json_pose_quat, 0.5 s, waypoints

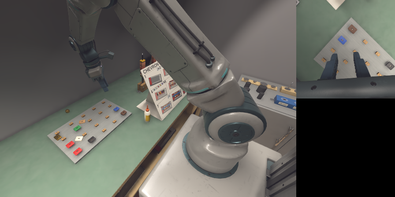R 579 -20 192, -14 -18 -97, -77 64 -1, 31. Base. Camera 82 300 562, 46 -63 -62, -80 -60 1
{"arm": {"position": [0.579, -0.020, 0.192], "rotation": [0.104, 0.420, -0.900, 0.052], "gripper": 0.031}, "base": [0.000, 0.000, 0.000]}

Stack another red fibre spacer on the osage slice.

{"arm": {"position": [0.568, 0.161, 0.123], "rotation": [0.137, 0.633, -0.752, 0.118]}}
